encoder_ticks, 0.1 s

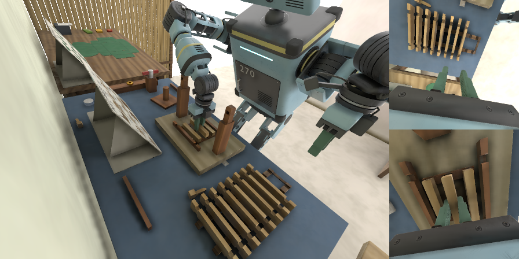R joints 132 6 -122 103 -82 58 1, 422 2 60, 1 0 -100, -100 1 -1, 17. L joints 152 76 -104 112 105 -105 -52, 413 411 295, -1 0 -100, -100 -1 1, 28. Torso joints 392. Base. Camera 849 453 567, -51 -57 -65, -80 59 11
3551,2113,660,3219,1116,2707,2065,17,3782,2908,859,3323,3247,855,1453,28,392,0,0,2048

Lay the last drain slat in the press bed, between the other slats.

3547,2114,662,3215,1121,2709,2051,0,3782,2908,859,3323,3247,855,1453,28,392,0,0,2048
